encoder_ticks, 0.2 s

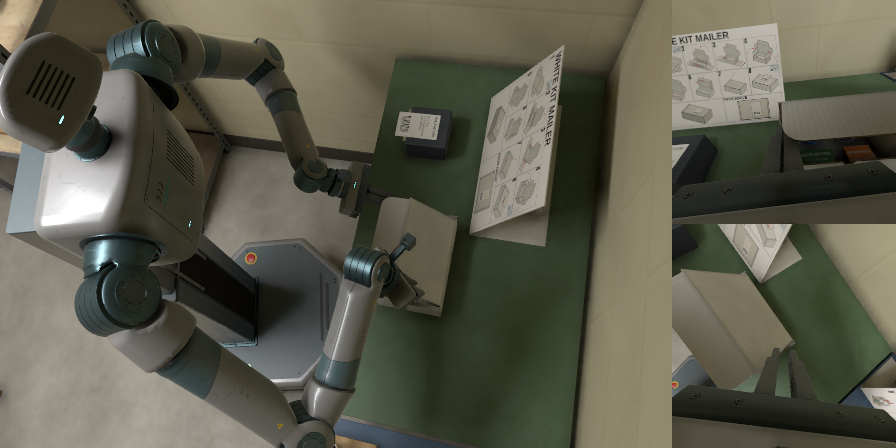R joints 37 33 -55 122 36 -100 32, 539 -147 199, 31 5 -95, 51 -85 12, 18. L joints 17 34 -71 116 -31 -61 77, 534 85 125, 85 -22 -47, -23 -97 4, 2. Torso joints 911. Camera 573 -472 1483, -15 36 -92, 98 -3 -17
2467,2419,1428,3431,2460,906,2410,18,2246,2439,1241,3368,1696,1357,2921,2,911

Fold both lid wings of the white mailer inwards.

2535,2340,1402,3266,2515,934,2295,18,2244,2438,1241,3367,1690,1357,2923,0,911
